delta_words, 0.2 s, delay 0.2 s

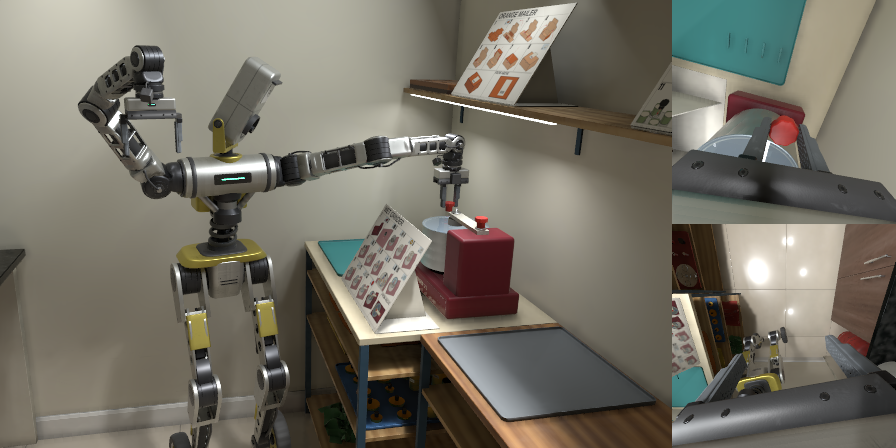R -436 231 1444, 0 100 0, -90 0 -43, 110. L 401 493 2022, 0 100 0, 97 0 25, 36. Base. Camera 749, 1 27 96, 100 -2 0

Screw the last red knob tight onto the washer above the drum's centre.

R right 0 L right 5 up 50 near 81 ccw 31 close 10
